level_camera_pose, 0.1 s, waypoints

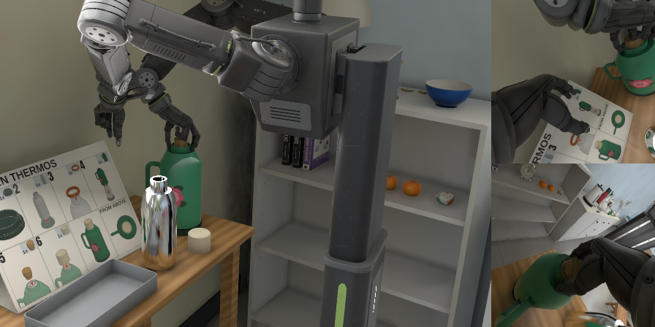R -154 579 1688, 0 100 0, 100 0 -2, 49, tips 15 8 105, 21 70 105, 5 70 106, -8 34 48, -18 35 43. L -301 514 1538, 0 100 0, 37 0 -93, 58, tips 13 -4 105, 20 -74 106, 5 -74 105, -8 -34 56, -17 -33 50. Base. Camera 828, 1 35 94, 100 -4 0
R461645672500600500600500498049t500500500i500500500m500500500r500500500l500500500 L425628634500600500537500407058t500500500i500500500m500500500r500500500l500500500 B500500500

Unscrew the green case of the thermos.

R461644672500600500596500473070t499489499i499513499m500513499r500500502l500499503 Lm500499501r500500499l500500499 B501500500
